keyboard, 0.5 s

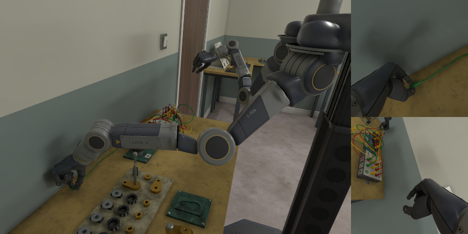R 134 281 1306, -53 81 26, -76 -32 -57, 8, tips 15 30 125, 16 63 126, 6 43 74, -10 40 66, -22 39 59. L -292 505 574, -2 100 0, 98 2 -19, 1, tips 14 -34 124, 16 -54 126, 6 -44 69, -10 -40 60, -21 -39 54. Base. Camera 1333, 2 40 91, 100 -6 0

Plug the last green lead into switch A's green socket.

R> x1 L> d4 r50 w2 x1 middle 0 0 -4 ring 0 -1 -3 little -1 -1 -3
